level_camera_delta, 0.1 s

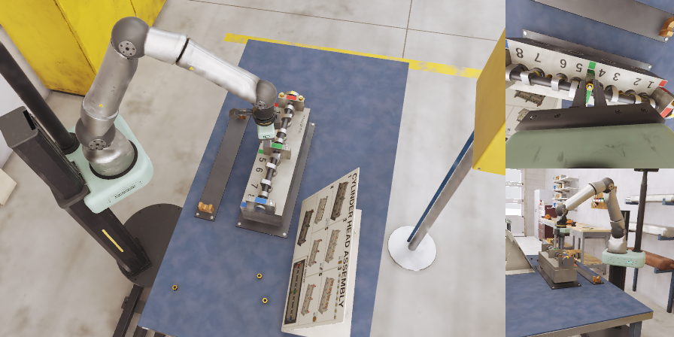R -42 1169 784, 0 100 0, -6 0 100, 12. Base. Camera 1347, -6 86 51, 100 7 0

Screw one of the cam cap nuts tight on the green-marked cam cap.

R500500499500553500488 B500500500
